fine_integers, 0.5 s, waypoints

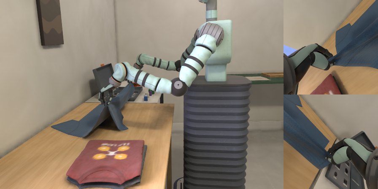R 558 -314 186, 0 0 -100, 100 0 0, 2, tips 14 34 103, 18 49 105, 4 49 105. L 558 306 186, 0 0 -100, -100 0 0, 0, tips 13 -37 102, 18 -49 104, 3 -50 104. Base. Camera 169 1519 517, 16 -96 -22, -99 -16 -3
55777,-31387,18611,-22185,-22206,30,200,1367,3419,10315,1809,4862,10498,392,4896,10476,55833,30585,18574,22194,-22194,-17,7,1269,-3692,10198,1750,-4944,10439,305,-4974,10427,0,0,0

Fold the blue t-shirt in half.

59301,-31404,24104,-22207,-22207,24,0,1748,6404,8594,1610,2563,9396,404,3717,9900,59354,30651,24043,22207,-22203,-16,0,1725,-6287,8640,1642,-2911,9426,367,-4062,9988,6,-7,5
